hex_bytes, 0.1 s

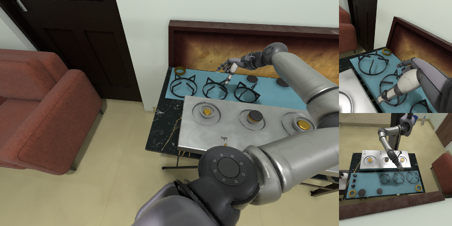R 241 407 493, -46 88 -11, -17 3 99, 60, tips 13 -11 103, 12 88 104, 5 36 62, -8 34 55. Base. Head -40 55. Camera 1294, 0 82 57, 100 0 0

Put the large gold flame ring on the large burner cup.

87D90086E7997F28C43FE800800800800800800800800800800800800800800800800800
